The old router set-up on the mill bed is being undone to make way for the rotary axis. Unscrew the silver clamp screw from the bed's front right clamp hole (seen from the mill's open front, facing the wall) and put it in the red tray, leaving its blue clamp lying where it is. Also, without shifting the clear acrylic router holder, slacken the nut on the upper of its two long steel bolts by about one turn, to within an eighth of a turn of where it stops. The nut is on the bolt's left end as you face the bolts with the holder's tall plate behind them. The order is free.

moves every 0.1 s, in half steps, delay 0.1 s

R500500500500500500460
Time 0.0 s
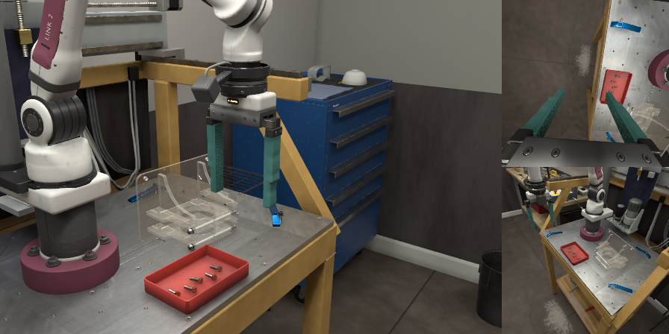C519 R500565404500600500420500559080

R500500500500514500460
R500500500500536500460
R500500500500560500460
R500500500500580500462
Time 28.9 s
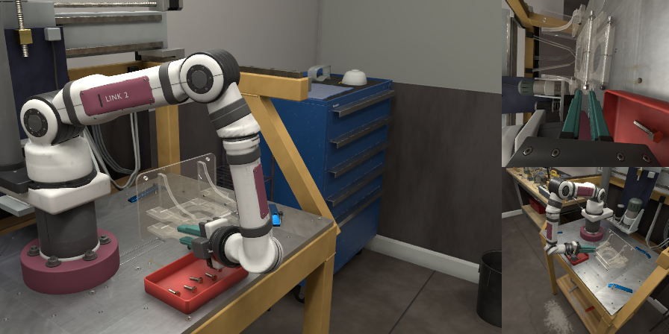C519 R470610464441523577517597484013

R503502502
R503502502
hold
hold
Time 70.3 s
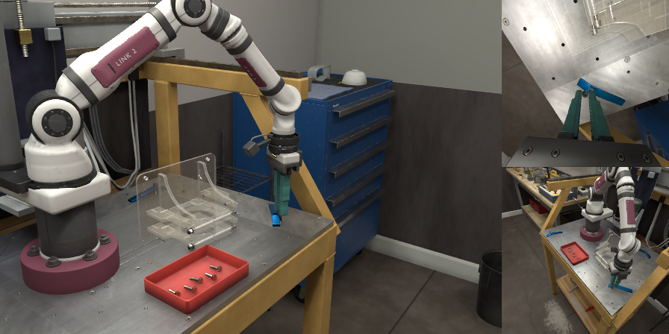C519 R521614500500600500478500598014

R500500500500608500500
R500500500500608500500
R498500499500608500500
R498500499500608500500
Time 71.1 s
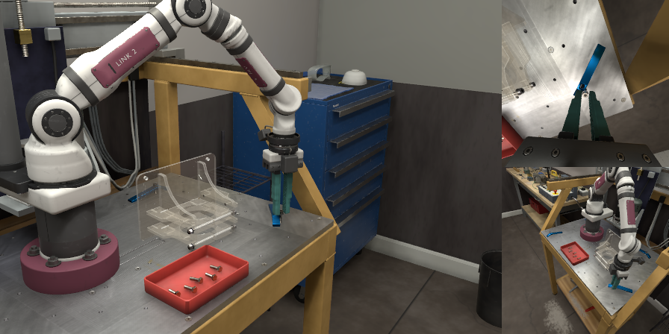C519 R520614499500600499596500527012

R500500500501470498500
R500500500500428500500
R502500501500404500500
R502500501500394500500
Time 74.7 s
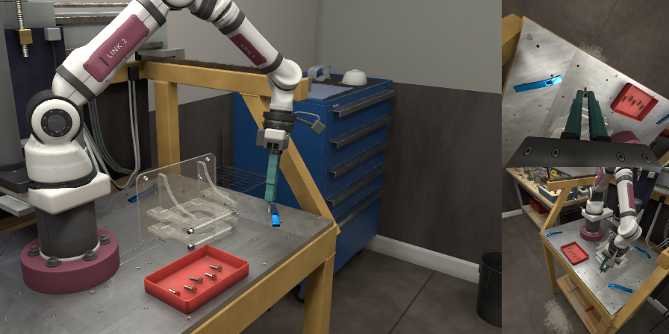C519 R511599478486596475474472408010

R470500417470522510500
R470502420470522510500
R468504419469520512500
R466504419469520512500
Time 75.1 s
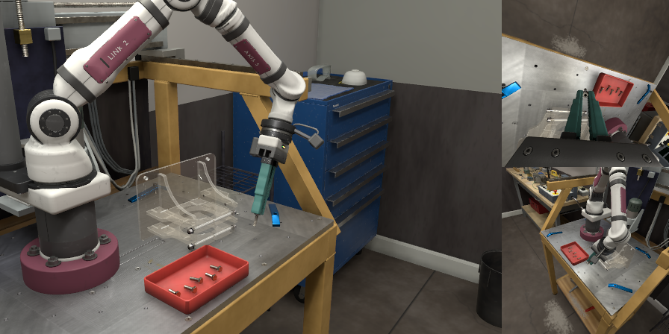C519 R504599461473587459464451421010

R466508419472520511500
R466512422472520511500
R466514429473520510500
R468516439476516509500
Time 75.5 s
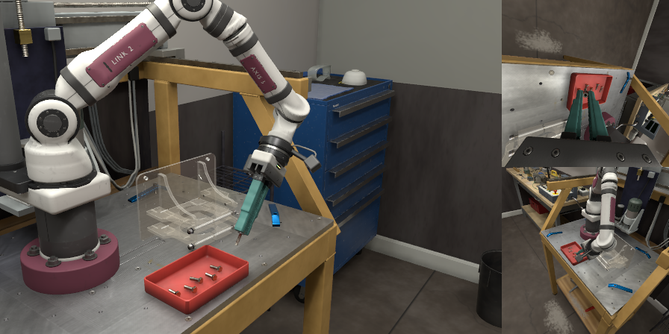C519 R497601445460575448457434438010

R471516448482512507500
R476514459489508504500
R483510472
R488508483497500500500
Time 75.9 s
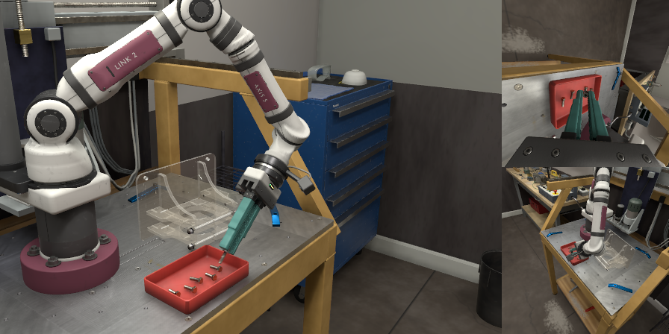C519 R491604436453569444457427447010

R493504492
R497502498
hold
hold
R496510495
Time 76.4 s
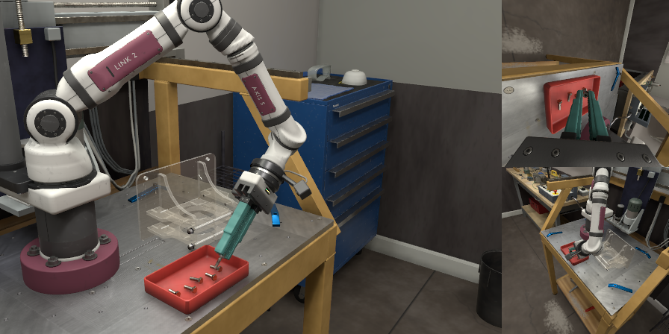C519 R490605435454568443457427447010

R493520492
R493526492500498500500
R495530494
R496528495
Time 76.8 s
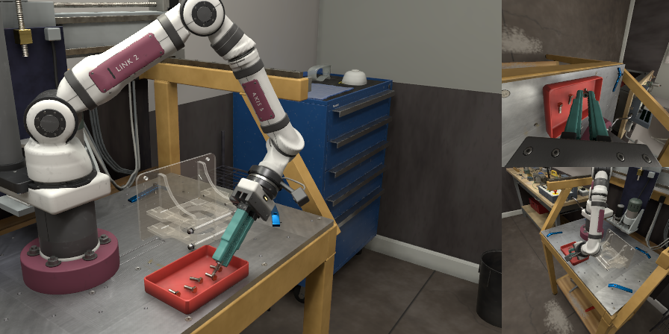C519 R489610433454568443457427447010

R500522497
R500516500
R500512500
hold
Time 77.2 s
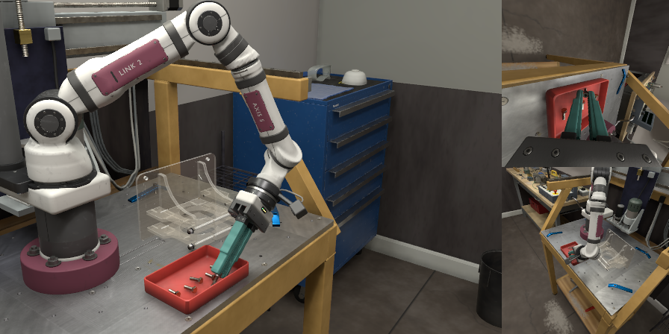C519 R489614433454568443457427447010

hold
R500502500500498500510
R500502500500498500505
R500502500501500498500
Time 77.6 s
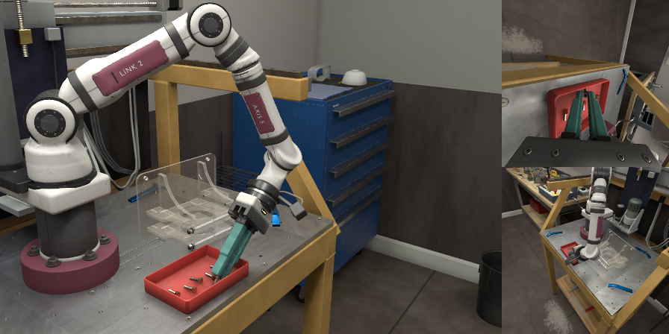C519 R489615433454568442458426447016

hold
R502498501
R507494508
R511486516
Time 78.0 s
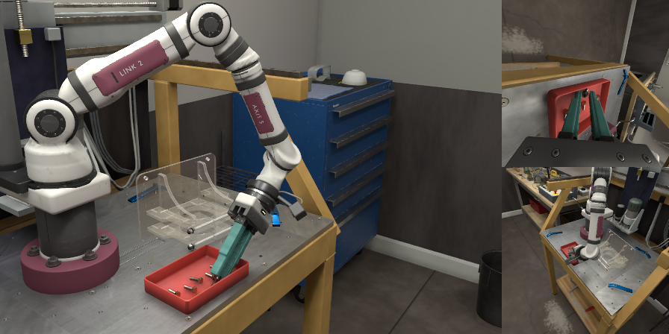C519 R489614433454568443457427447015

R514474521
R518460523500500500516
R518450523
R517444520
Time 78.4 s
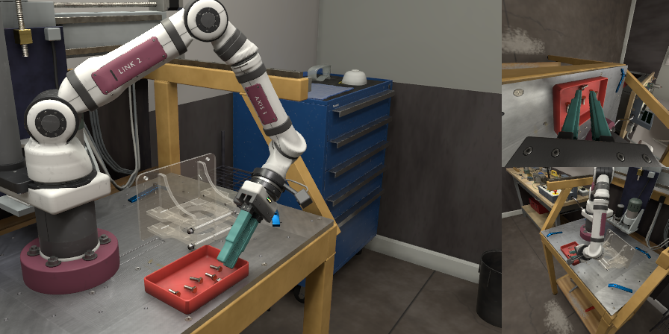C519 R493608437455568443457427447021

R512448517
R510454513
R508462509
R505472506
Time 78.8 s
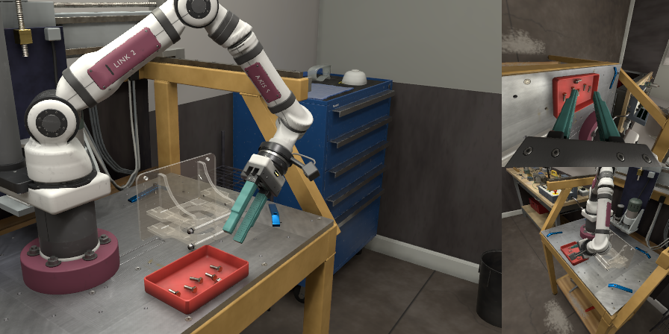C519 R496597441455569443457427447031

R502486504
hold
hold
hold
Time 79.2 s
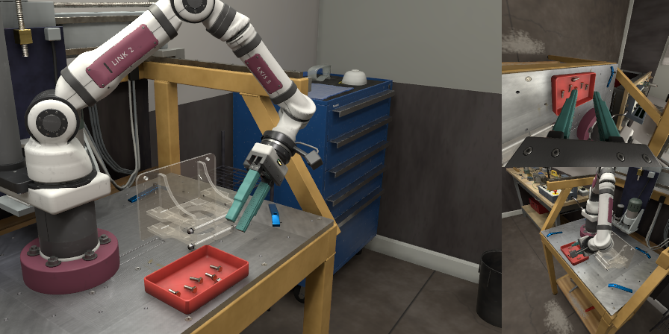C519 R496594442455568443457427447031

hold
hold
hold
hold
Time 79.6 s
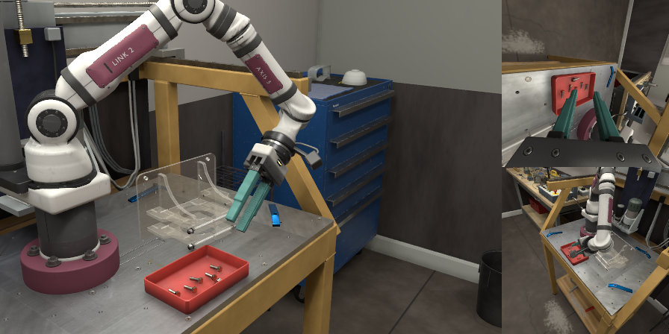C519 R496594442455568443457427447031

hold
hold
hold
hold
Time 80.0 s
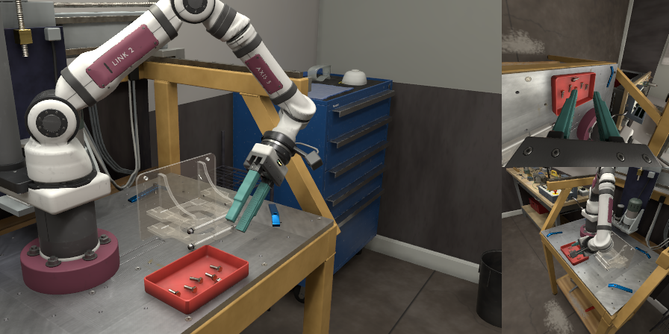C519 R496594442455568443457427447031

done
